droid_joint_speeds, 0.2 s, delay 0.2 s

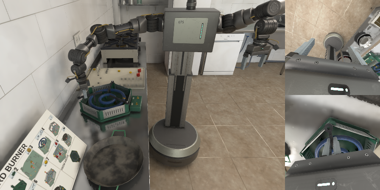R joints 76 69 -98 58 -69 7 -41, 432 -687 130, 0 0 -100, -85 -53 0, 7. L joints 132 48 -121 128 -75 22 -172, 418 323 383, 0 0 -100, 38 -93 0, 110. Torso joints 875. Base. Camera 1391 -182 790, -83 -10 -54, -11 99 -1

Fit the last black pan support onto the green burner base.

[-0.06, -0.03, 0.00, -0.03, 0.06, 0.02, 0.01, 1.00, 0.00, 0.00, 0.00, 0.00, 0.00, 0.00, 0.00, 0.00, 0.000, 0.000, 0.000, 0.00]
